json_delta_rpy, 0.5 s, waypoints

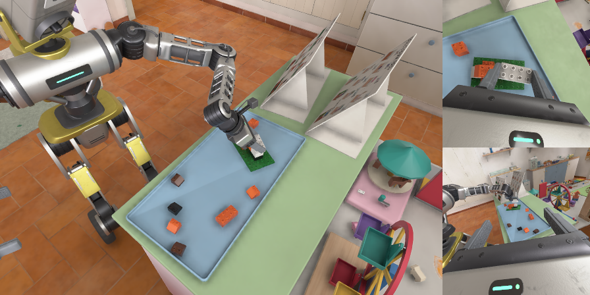R 456 -239 342, 11 98 -17, 99 -10 3, 110. L 482 380 105, 27 58 -77, 91 -42 0, 62. Base. Camera 856 -93 774, -49 42 -76, 65 76 0

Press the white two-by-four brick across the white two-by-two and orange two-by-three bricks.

{"right": {"position": {"x": 0.0, "y": 0.0, "z": 0.1}}, "left": {"position": {"x": -3.4, "y": 10.7, "z": -13.3}, "rotation": {"roll": 0.0, "pitch": 0.0, "yaw": 8.0}, "grip": 0.48}}
